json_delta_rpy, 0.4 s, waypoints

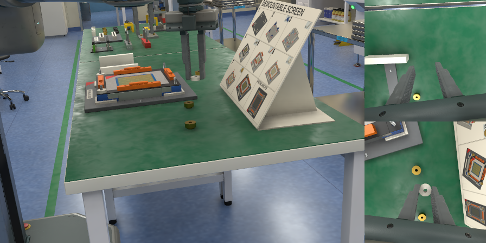R 535 -268 102, 0 -1 -100, 91 -41 0, 26. L 482 451 130, 0 0 -100, 99 11 0, 47. Base. Camera 299 -1424 385, 15 93 -33, 98 -19 -7

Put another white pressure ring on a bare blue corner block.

{"right": {"position": {"x": -32.8, "y": 128.2, "z": -1.2}, "rotation": {"roll": 0.5, "pitch": 0.2, "yaw": 0.0}, "grip": 0.00}, "left": {"position": {"x": -0.1, "y": 0.4, "z": -0.2}, "rotation": {"roll": 0.0, "pitch": -0.1, "yaw": 0.0}}}
